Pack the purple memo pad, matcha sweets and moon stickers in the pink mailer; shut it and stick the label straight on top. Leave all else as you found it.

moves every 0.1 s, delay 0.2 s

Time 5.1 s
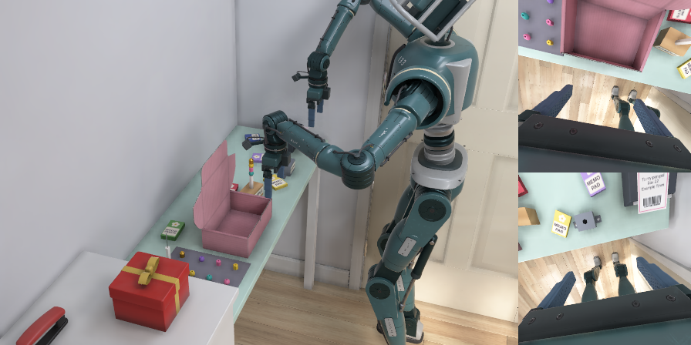C532 R543757751499600500533500595110e583652790 L505763648500600501532499595110e558715594

hold
L501498496
L504494490
L508488479
L512481467
L516477459
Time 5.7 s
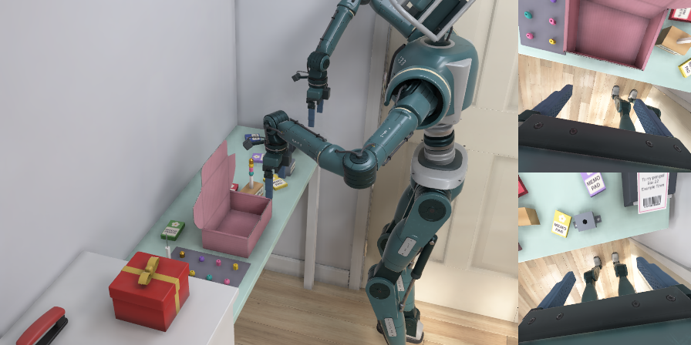C532 R543757751499600500533500595110e583652790 L506761646500600501532499595110e559713593

L519476458
L517481465
L512489474
L506496486
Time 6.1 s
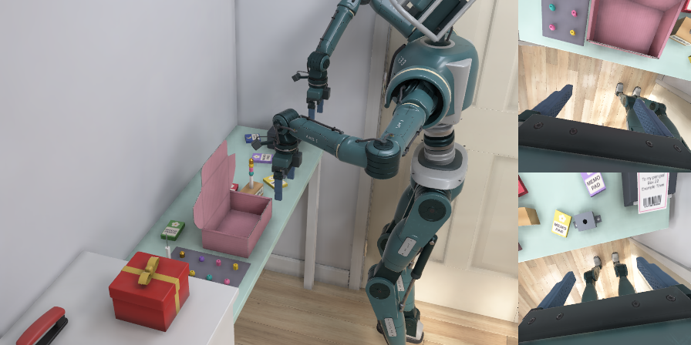C532 R543757751499600500533500595110e583652790 L513752629499600501532500595110e570700583

L502499494
hold
hold
hold
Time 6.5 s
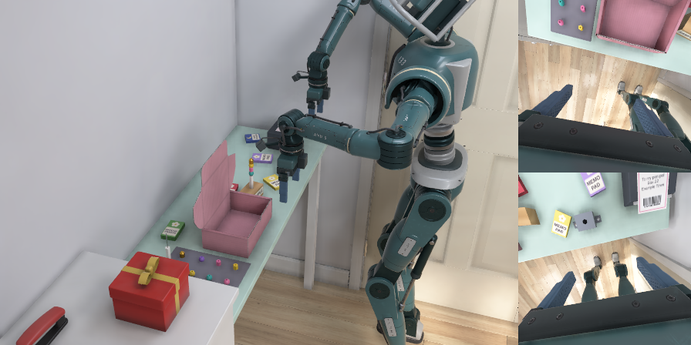C532 R543757751499600500533500594110e583652790 L516750624500600501532499595110e577691580

B500501500
B501503498
B502506496
B502510494
B503514493
B504517491
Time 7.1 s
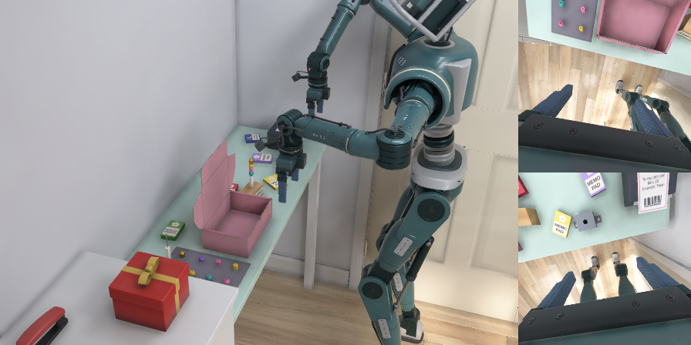C532 R543757751499600500533500594110e583652789 L515750624500600501533500594110e575691579

B505520489
B505522487
B506525485
B507528484
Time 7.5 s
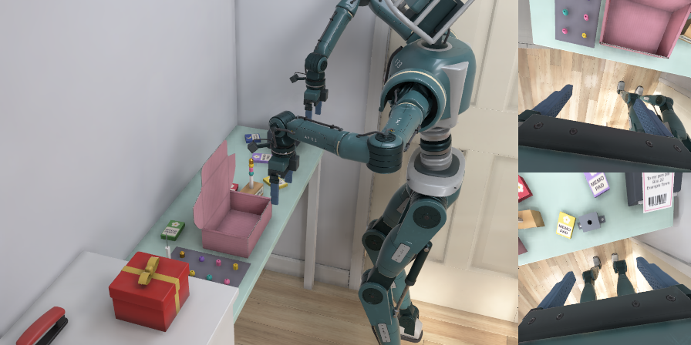C532 R541757747499600500536500593110e582652785 L509750621500600501535499594110e569691575

B508530483
B508532481
B508534480
B509536479
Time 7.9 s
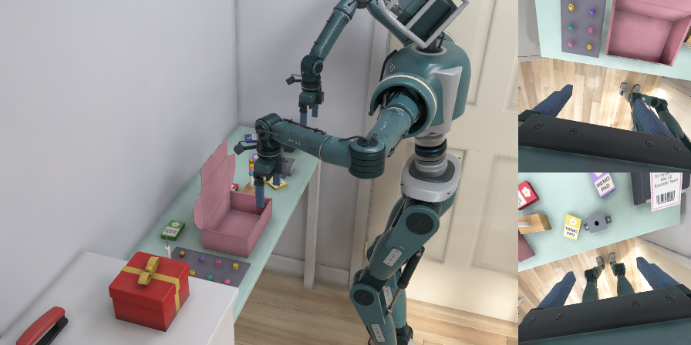C532 R536757741499600500540500592110e579652777 L499750617500600501539500592110e556691568

B509538479
B510538478
B510539477
B510540476
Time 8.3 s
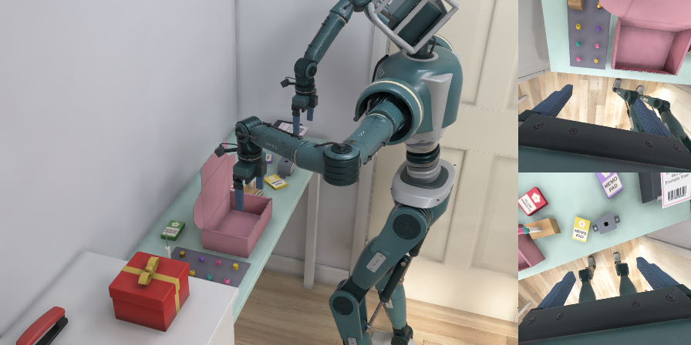C532 R530757735499600500545500589110e575652768 L486750613500600501545499589110e540691560

B510541477
B510541477
B510541477
B510540477
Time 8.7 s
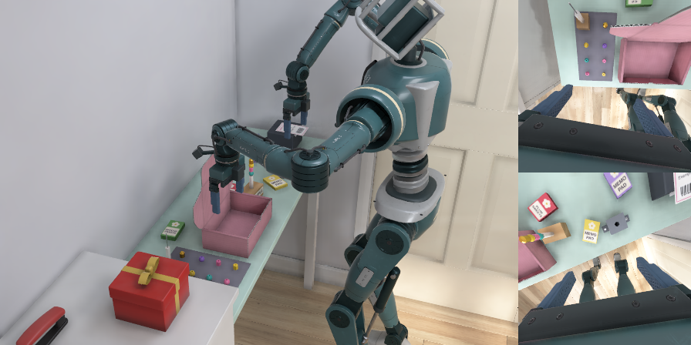C532 R523757727499600500551500586110e571652757 L470750609500600501551500586110e521691553

B510540477
B510538478
B510537478
L500500500 B509535479
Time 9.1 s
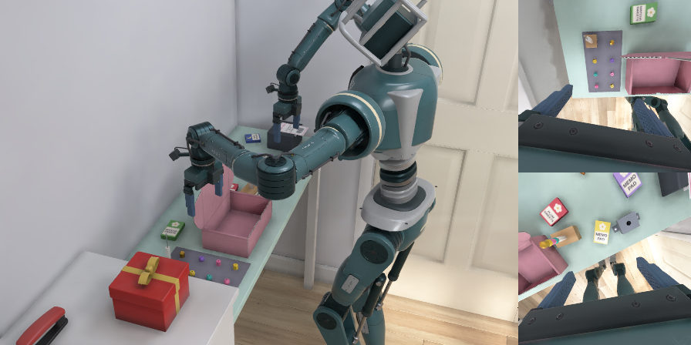C532 R516757720499600500557500582110e565652747 L455750606500600501557499582110e502691546

B508534481
B507532482
B507529483
B507527484
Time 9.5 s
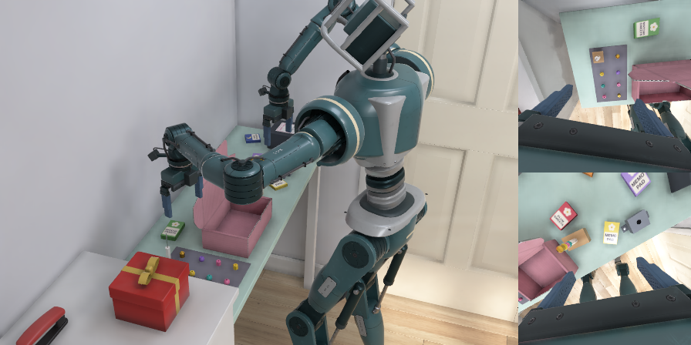C532 R508757715499600500562500579110e559652738 L440750604500600501562499579110e484691542

B506525486
B505522488
B505518489
B504515491
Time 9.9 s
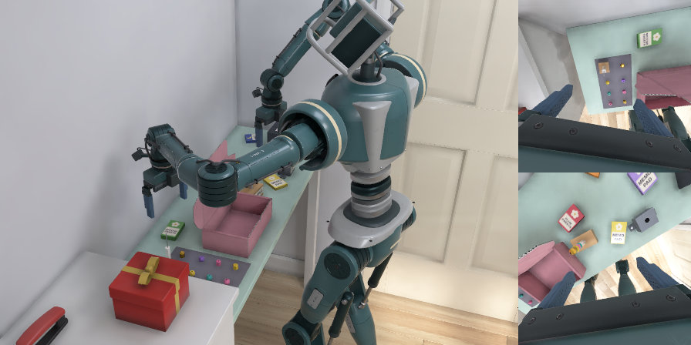C532 R502757711499600500565500576110e554652732 L430750603500600501565499576110e470691539

B503513493
B502510495
B501506496
hold
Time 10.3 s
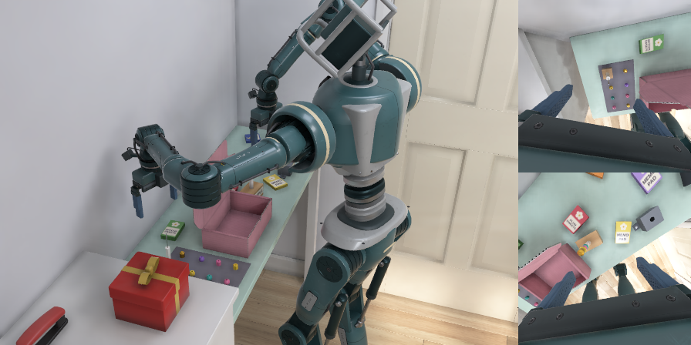C532 R499757708499600500567500574110e551652728 L423750603500600501567499574110e462691538

hold
hold
hold
hold
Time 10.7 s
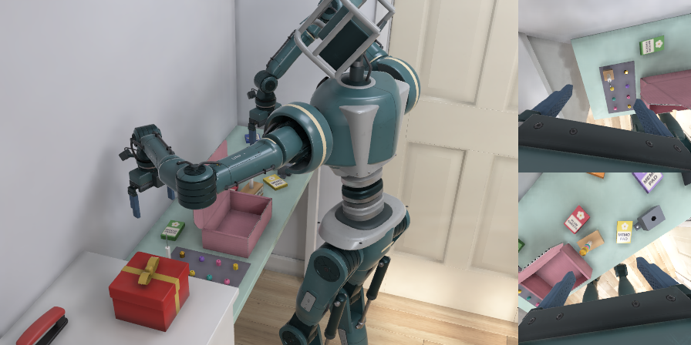C532 R498757708499600500568500573110e551652727 L422750603500600501568499574110e460691538

R499499508500499500469e505506509
R499499518500497500500e512513519
R501500533500494500500e521524530
R503502544500490500500e529533536
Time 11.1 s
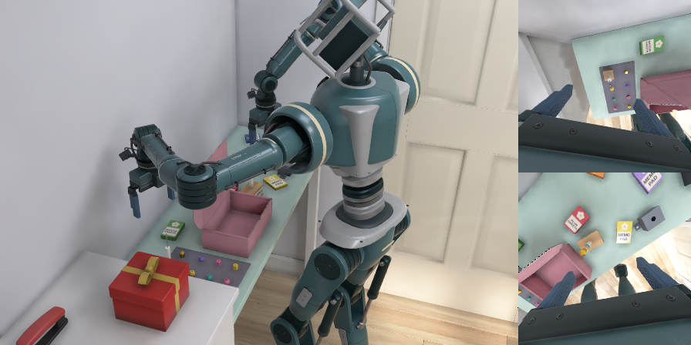C532 R498757709499600500568500574106e551653729 L422750603500600501568499574110e460691538

R504506553500488500500e532540536
R504511555500487500500e529543530
R503516554500486500500e522542522
R501520553500485500500e513536514
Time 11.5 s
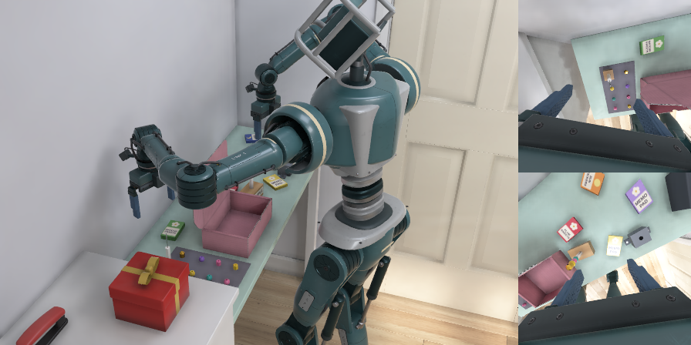C532 R499758726499600500558500582079e562665742 L422750603500600501568499574110e460691538

R499525549500485500500
R496529546501485500500
R495534544501485500500
R493537541500486500500
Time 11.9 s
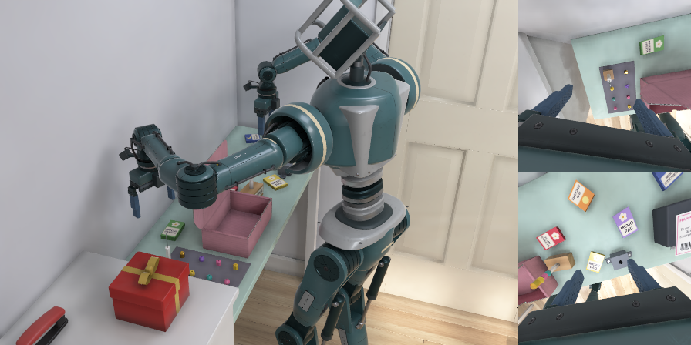C532 R499766748500600499539501592079e568681749 L422750603500600501568499574110e460691538

R493540535500487501500
R493540529501489501500
R495532517501493501500e484525492
R496521507e490513493
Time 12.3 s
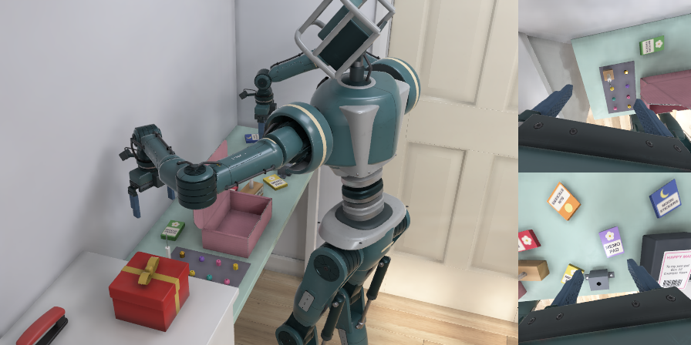C532 R498781765501600499520501598079e563695748 L422750603500600501568499574110e460691538

R497510501501499501500
R499505500
R499502500
hold
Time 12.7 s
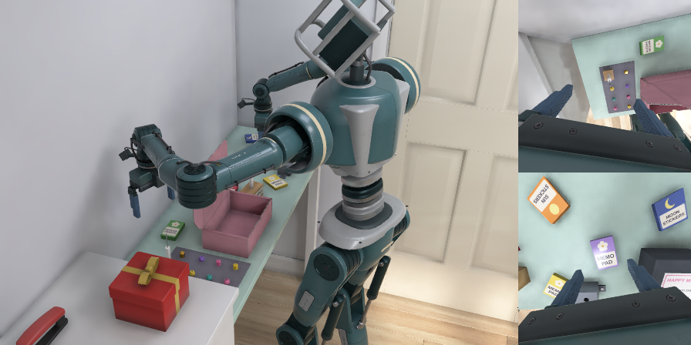C532 R496791770500600500514500599079e558702745 L422750603500600501568499574110e460691538

hold
hold
R499505500
R499513501
R499524501
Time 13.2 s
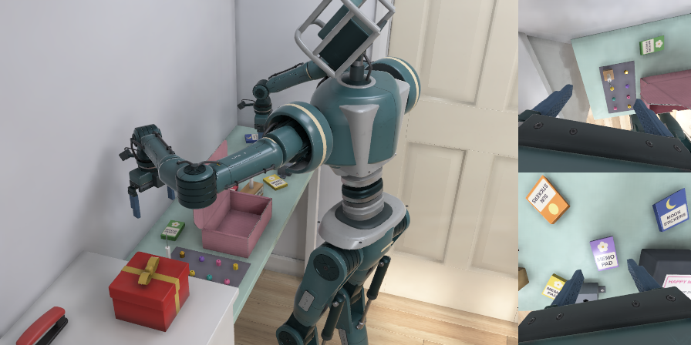C532 R496792770500600500514500599079e558702745 L422750603500600501568499574110e460691538

R498532502
R499532501
R499527500
R500520500
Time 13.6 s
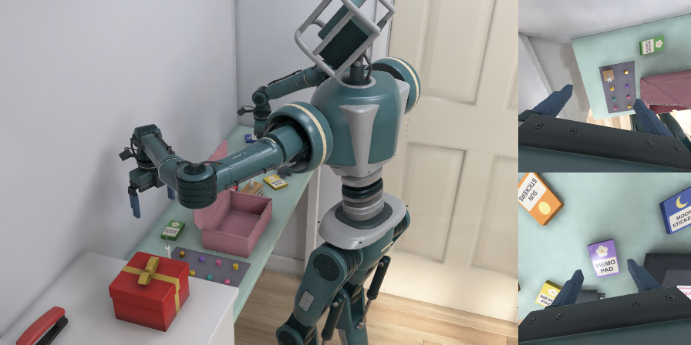C532 R496800771500600500514500599079e555710742 L422750603500600501568499574110e460691538

R500514500
R500507501
hold
hold
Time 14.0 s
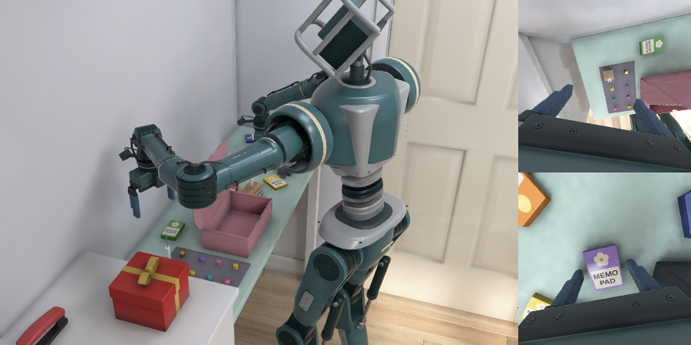C532 R496809771500600500514500599079e552717737 L422750603500600501568499574110e460691538

R500500500500500500466
hold
hold
hold
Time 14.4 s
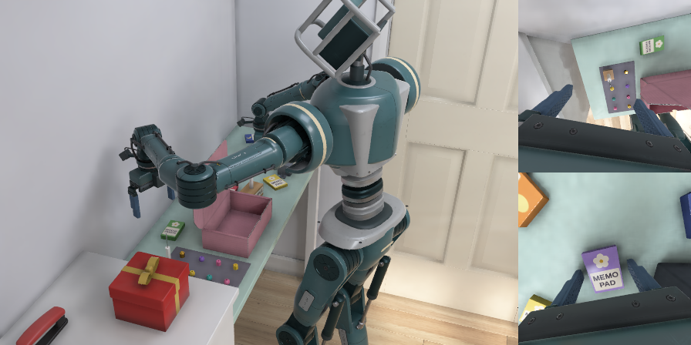C532 R495810771500600500514500599075e551718737 L422750603500600501568499574110e460691538

hold
hold
hold
hold
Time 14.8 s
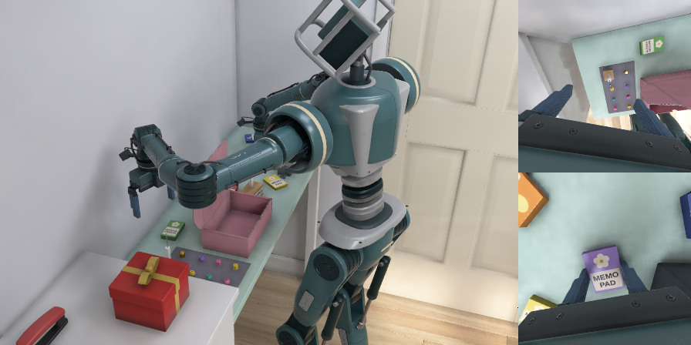C532 R495810771500600500514500599054e551718737 L422750603500600501568499574110e460691538

R500492500
R500482500
R500470500e510472516
R501463496
R505459484
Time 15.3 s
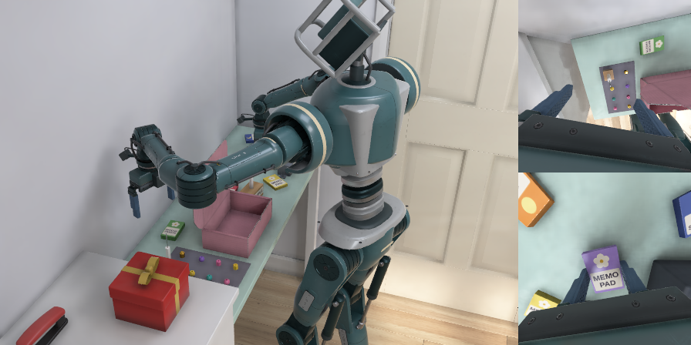C532 R495805771500600500514500599054e553715739 L422750603500600501568499574110e460691538

R509459471
R512467459e521461513
R513477453e516469508 Le501499500
R514484448499501499500e513478505
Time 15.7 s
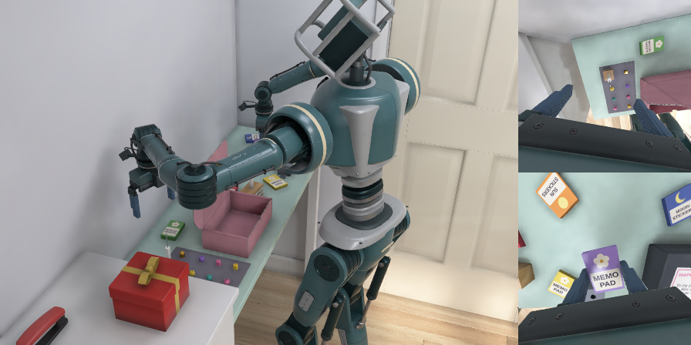C532 R498789763499600501514499599054e561700747 L422750603500600501568499574110e460692538

R514489446499502499500e511491504
R513493446500502499500e506497502
R513496446500502500500e501495500
R512497446500502500500
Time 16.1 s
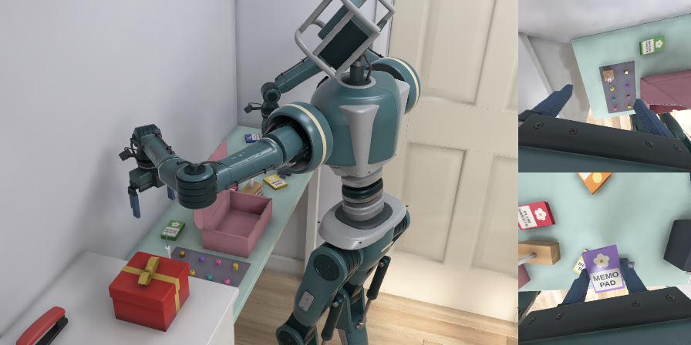C532 R504782741500600500516500599054e567690750 L422750603500600501568499574110e460691538

R511499445499503500500
R510500444499503500500
R508500444499503500500
R506500444500503500500e473501488
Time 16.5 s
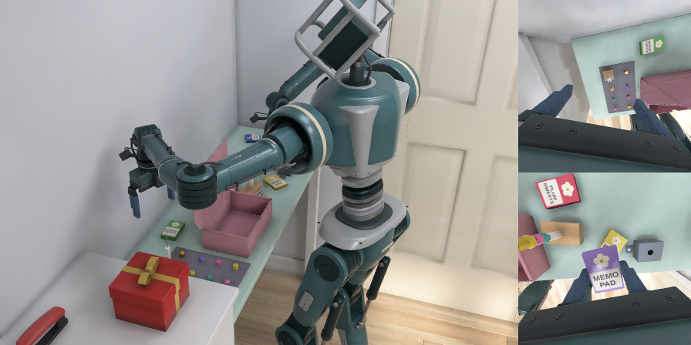C532 R509782718500600500519500598054e566688749 L422750603500600501568499574110e460692538

R503501444500503500500e467501484
R498501445500503500500
R493500445499503500500
R486498447500503500500
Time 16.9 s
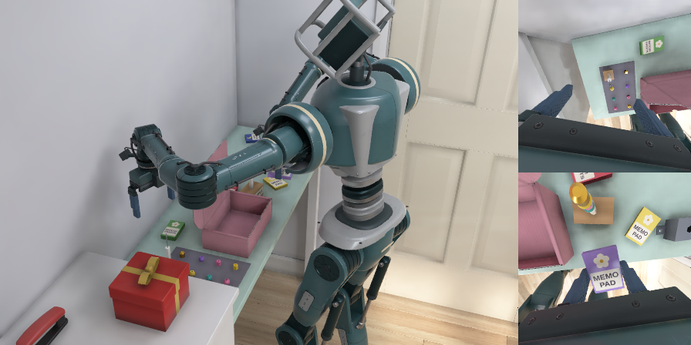C532 R511782695500600501523499597054e555688744 L422750603500600501568500574110e460691538

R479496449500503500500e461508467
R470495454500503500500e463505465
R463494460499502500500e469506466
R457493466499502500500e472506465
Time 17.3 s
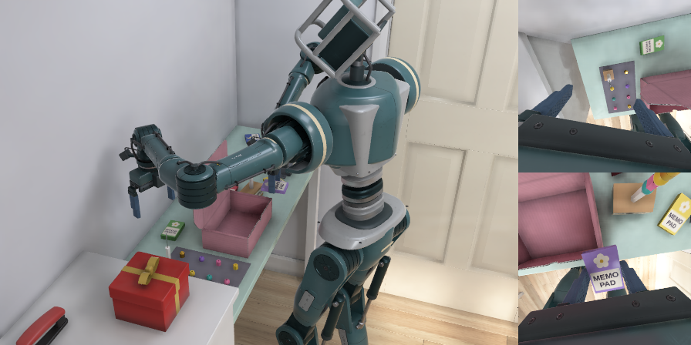C532 R504781673500600501527499596054e539692732 L422750603500600501568500574110e460691538

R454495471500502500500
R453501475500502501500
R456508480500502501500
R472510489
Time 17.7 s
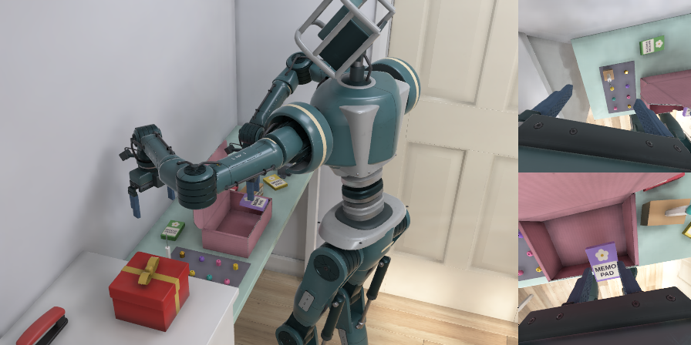C532 R486779659501600500530499595045e527695717 L422750603500600501568500574110e460691538

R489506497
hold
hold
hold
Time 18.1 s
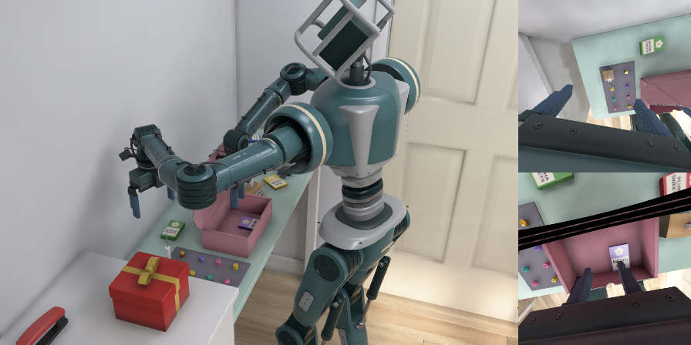C532 R477782654500600500532500595045e522700707 L422750603500600501568499574110e460691538

R504506503500500500529
R510513508500501500500
R519523514500502500500
R523531518500502500500
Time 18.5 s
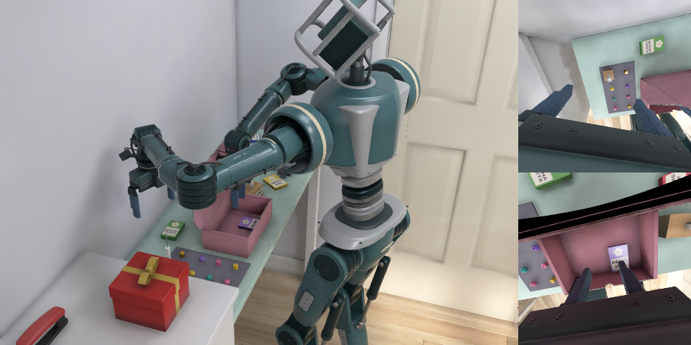C532 R478783655500600500532500595053e522700708 L422750603500600501568499574110e460691538

R519535515
R512534509500501500500
R505533504e502519496
R501532501e503522494
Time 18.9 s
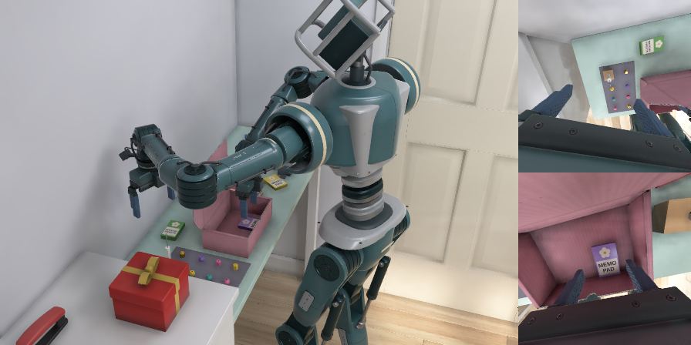C532 R486796662500600500534500594074e526706714 L422750603500600501568499574110e460691538

R500525499e505522496
R501517500e505518498
R500508500
R500503500
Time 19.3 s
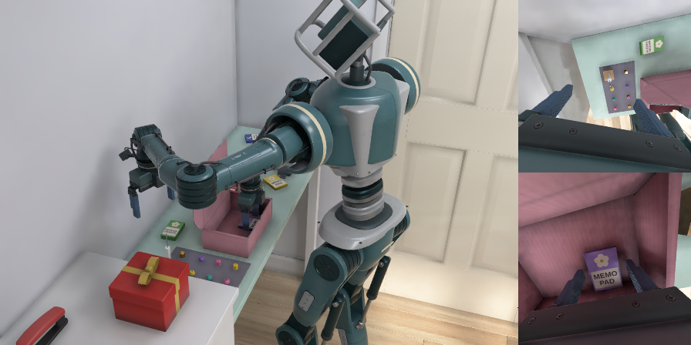C532 R486808662500600500534500594074e528715712 L422750603500600501568499574110e460691538

hold
R500500500500500500471
hold
hold
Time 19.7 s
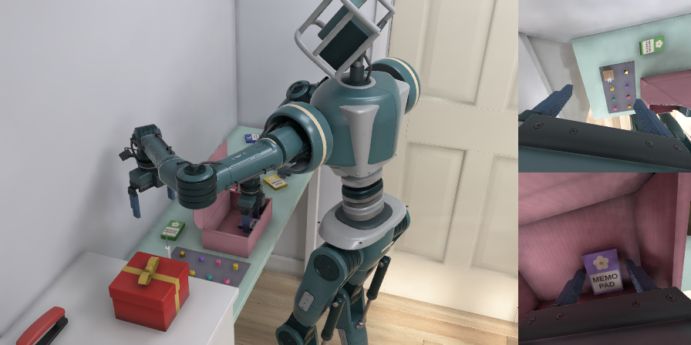C532 R487809662500600500534499594073e528717712 L422750603500600501568499574110e460691538

hold
hold
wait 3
R498495500
R494490498
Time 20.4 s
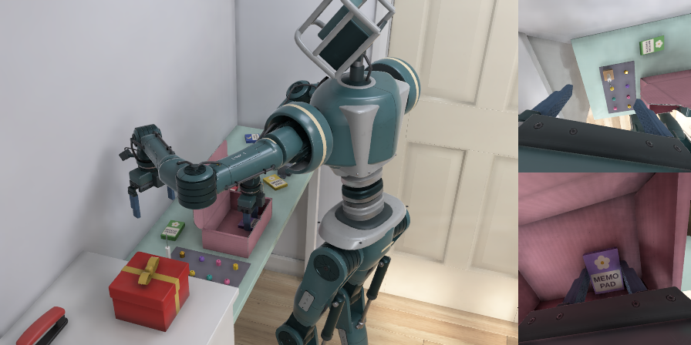C532 R486809662500600500535499594054e528717712 L422750603500600501568499574110e460691538

R487491493
R481496486500499500500
R478500483
R480502485e497514480
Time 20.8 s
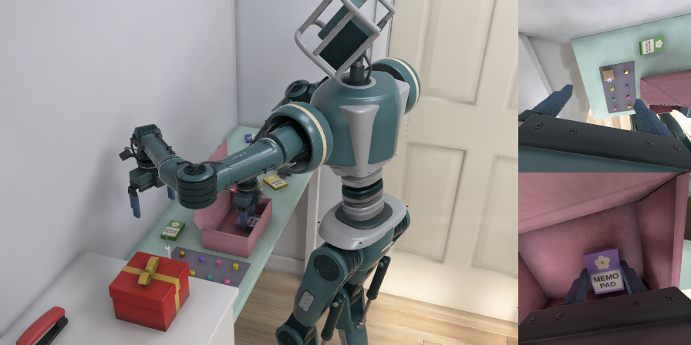C532 R483806660500600500534499594054e527716711 L422750603500600501568499574110e460691538

R488506491
R495509497500499501517
R499507500
hold
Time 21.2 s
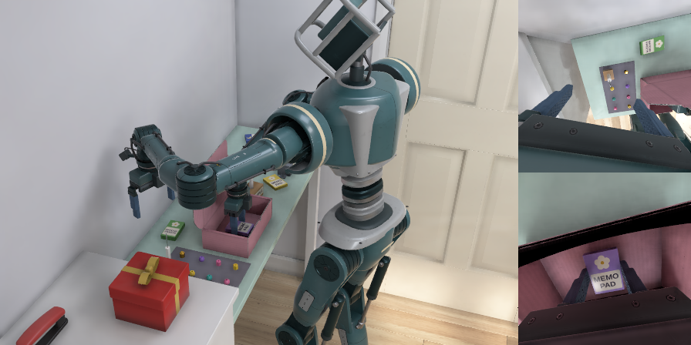C532 R476808655500600500534499594054e525721702 L422750603500600501568499574110e460691538

hold
hold
hold
R500493500 L504496505500499500492
R500485500 L508492512500497500500
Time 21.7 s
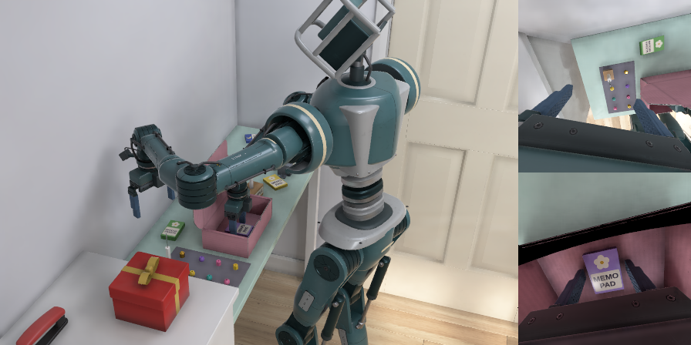C532 R476809655500600500533500594071e525722701 L422750603500600501568499574110e460691538

R500475500 L511486525500494500500
R500469500 L512483537500492500500
R503467502 L504487546500490500500
R508469507 L495496550500488500500
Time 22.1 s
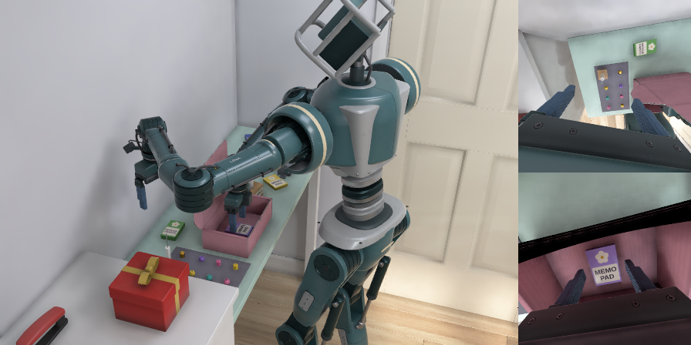C532 R476802655499600500533500594071e525719704 L425746610500600501563499578102e458695540

R520473516e509479529 L491510551499487500500e477530552
R532479525e516480538 L491522547499487500500e484519545
R540484530e523483541 L494531542500487500500e490518538
R542488530e527486540 L497538538500487500500
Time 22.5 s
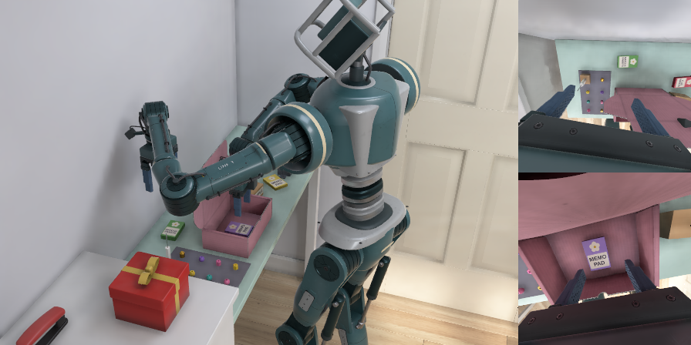C532 R482789660499600500533500594071e526711712 L423746630500600500549500587102e447711559

R542490531e530487538 L499543534500488501500
R542491531e532488535 L500546529500489501500
R543493531e535487534 L502550523501492501500
R543494531 L502552518501496500500
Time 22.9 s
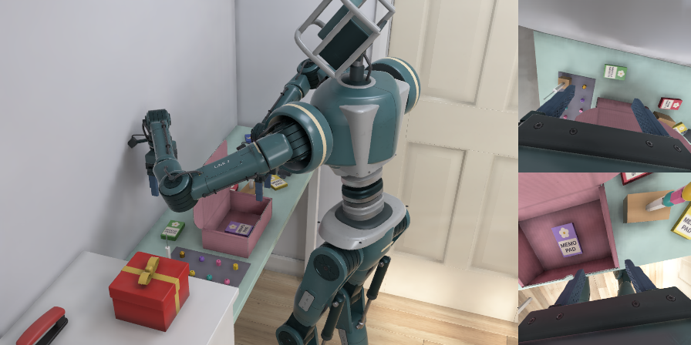C532 R499784673499600500533500594071e537704729 L422762646500600500532500595102e444719574

R541495529 L502552513
R539495528500500499500 L501550508
R529496520 L501538503500500501500
R518497513 L500524500
